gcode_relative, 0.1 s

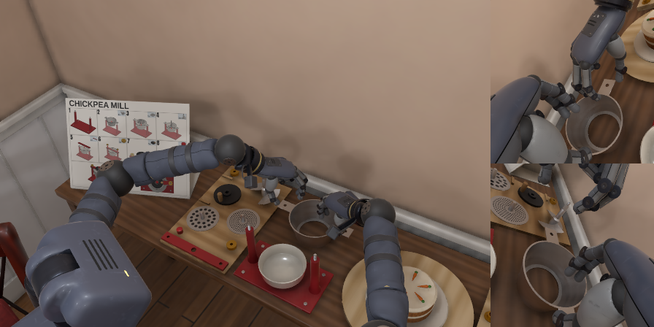R 680 10 120, 8 23 -97, 30 92 24, 45, tips 15 17 124, 24 76 126, 6 78 125, -10 40 66, -22 39 60. L 628 110 192, 8 -11 -99, -85 51 -13, 45, tips 15 -17 124, 24 -76 126, 6 -78 125, -10 -40 66, -22 -39 59. Camera -11 -473 1096, 49 56 -67, 70 -71 -9

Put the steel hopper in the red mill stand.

T1 G91 G1 X0.8 Y0.8 Z-5.7 A0.0 B0.0 C0.0 S38.6
T1 M100 (thumb) 0.0 -1.7 0.0
T1 M100 (middle) 0.0 -3.8 0.0
T2 G91 G1 X6.8 Y8.1 Z-23.1 A0.0 B-1.6 C-5.0 S38.9
T2 M100 (thumb) 0.0 1.7 0.0
T2 M100 (index) 0.0 1.4 0.0
T2 M100 (middle) 0.0 3.8 0.0
